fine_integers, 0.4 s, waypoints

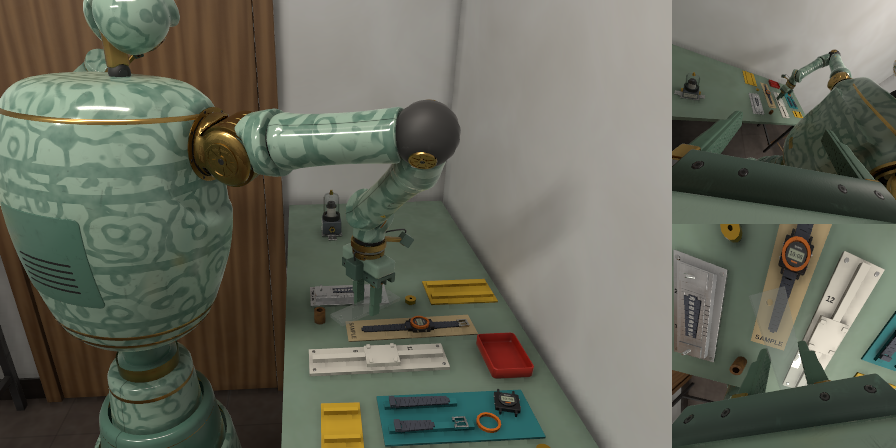R 216 -410 886, 0 0 -100, -47 -88 0, 39. L 350 212 1220, -12 -95 -30, -92 -1 39, 110. Base. Camera -622 -736 1499, 82 38 -43, 43 -90 0
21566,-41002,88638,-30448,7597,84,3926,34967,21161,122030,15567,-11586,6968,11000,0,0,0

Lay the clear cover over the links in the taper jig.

32237,-33045,88517,-27728,14642,43,3333,34948,21171,122032,15562,-11584,6969,11000,0,2,0
